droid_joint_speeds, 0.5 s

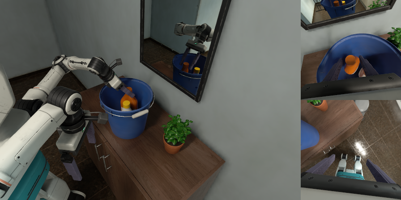R joints 135 4 -96 76 -46 98 -107, 371 37 318, 0 0 -100, 0 -100 0, 128. L joints 5 96 21 120 74 -95 64, 431 502 239, 47 37 -80, 61 -79 0, 68. Torso joints 328. Camera 597 -281 891, -4 74 -67, 99 10 5

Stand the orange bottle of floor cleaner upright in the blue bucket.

[0.00, 0.00, 0.00, 0.00, 0.00, 0.00, 0.00, 0.00, 0.07, 0.33, 0.31, -0.10, 0.46, -0.19, 0.01, 0.16, -0.002]
